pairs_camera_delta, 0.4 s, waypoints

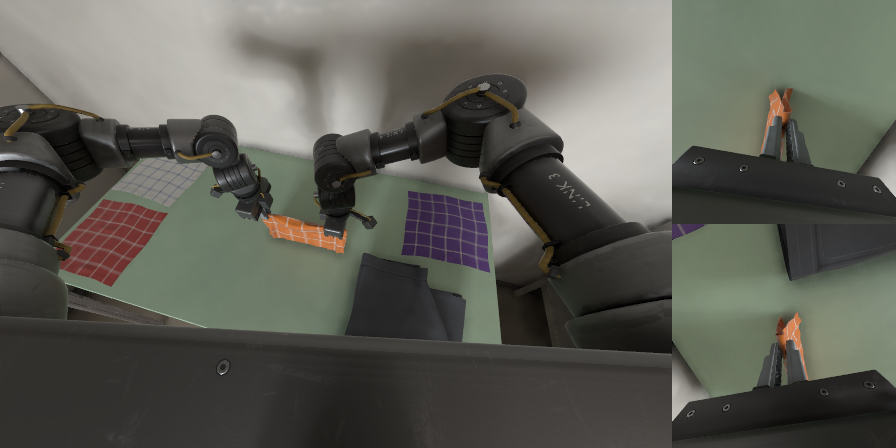R 9 15 684, 4 39 92, -24 90 -37, 9. L -213 -31 712, 4 39 92, 24 -90 37, 8. Base. Head 3 58. Camera 1519, 0 -53 -85

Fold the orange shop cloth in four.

R: position x=+11 y=-35 z=-2 rotation rx=+7.6 ry=+2.4 rz=+0.1 grip=-4 | L: position x=+13 y=-39 z=+0 rotation rx=+7.8 ry=+2.5 rz=-0.2 grip=-4 | base forward=+0 left=+0 turn_left=+0.0 | head pan=-0.2 tilt=+0.0
